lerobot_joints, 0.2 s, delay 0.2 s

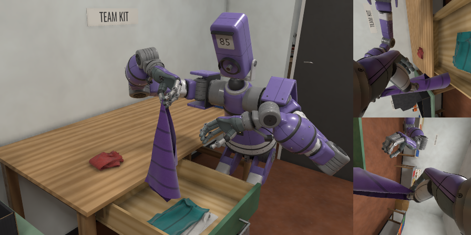R joints 127 37 -58 91 105 -60 -79, 599 -24 1189, 78 35 -53, -41 91 0, 0, tips 18 41 125, 21 50 126, 7 46 124, -12 47 122. L joints 84 54 -29 124 100 -62 -81, 487 83 1041, 73 -41 -55, 49 87 0, 37, tips 15 -21 124, 21 -73 125, 4 -73 125, -12 -73 121. Torso joints 336. Base. Camera 1351 531 1491, -78 -53 -35, -57 82 3
{"right_j1.pos": 127.5, "right_j2.pos": 37.4, "right_j3.pos": -57.9, "right_j4.pos": 90.7, "right_j5.pos": 105.3, "right_j6.pos": -60.2, "right_j7.pos": -78.5, "right_grip.pos": 0, "right_thumb_x.pos": 17.5, "right_thumb_y.pos": 40.8, "right_thumb_z.pos": 124.5, "right_index_x.pos": 21.1, "right_index_y.pos": 50.2, "right_index_z.pos": 125.6, "right_middle_x.pos": 6.9, "right_middle_y.pos": 45.8, "right_middle_z.pos": 124.3, "right_ring_x.pos": -12.3, "right_ring_y.pos": 47.1, "right_ring_z.pos": 121.7, "left_j1.pos": 84.1, "left_j2.pos": 53.6, "left_j3.pos": -29.4, "left_j4.pos": 124.5, "left_j5.pos": 99.8, "left_j6.pos": -61.7, "left_j7.pos": -81.1, "left_grip.pos": 39, "left_thumb_x.pos": 14.7, "left_thumb_y.pos": -20.9, "left_thumb_z.pos": 123.9, "left_index_x.pos": 21.1, "left_index_y.pos": -73.4, "left_index_z.pos": 124.9, "left_middle_x.pos": 3.8, "left_middle_y.pos": -73.4, "left_middle_z.pos": 125.1, "left_ring_x.pos": -12.5, "left_ring_y.pos": -73.2, "left_ring_z.pos": 121.5, "t1.pos": 336.3, "forward.pos": 0.0, "left.pos": 0.0, "turn_left.pos": 0.0}

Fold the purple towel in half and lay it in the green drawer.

{"right_j1.pos": 118.8, "right_j2.pos": 40.2, "right_j3.pos": -49.2, "right_j4.pos": 92.6, "right_j5.pos": 116.8, "right_j6.pos": -62.1, "right_j7.pos": -97.6, "right_grip.pos": 0, "right_thumb_x.pos": 19.5, "right_thumb_y.pos": 75.0, "right_thumb_z.pos": 106.1, "right_index_x.pos": 19.0, "right_index_y.pos": 28.7, "right_index_z.pos": 114.7, "right_middle_x.pos": 4.7, "right_middle_y.pos": 37.2, "right_middle_z.pos": 119.5, "right_ring_x.pos": -12.3, "right_ring_y.pos": 47.0, "right_ring_z.pos": 121.7, "left_j1.pos": 84.6, "left_j2.pos": 50.5, "left_j3.pos": -27.2, "left_j4.pos": 111.1, "left_j5.pos": 116.3, "left_j6.pos": -74.4, "left_j7.pos": -103.8, "left_grip.pos": 39, "left_thumb_x.pos": 14.7, "left_thumb_y.pos": -21.0, "left_thumb_z.pos": 123.9, "left_index_x.pos": 21.1, "left_index_y.pos": -73.4, "left_index_z.pos": 124.9, "left_middle_x.pos": 3.8, "left_middle_y.pos": -73.4, "left_middle_z.pos": 125.0, "left_ring_x.pos": -12.0, "left_ring_y.pos": -72.6, "left_ring_z.pos": 122.1, "t1.pos": 336.2, "forward.pos": 0.0, "left.pos": 0.1, "turn_left.pos": 0.0}
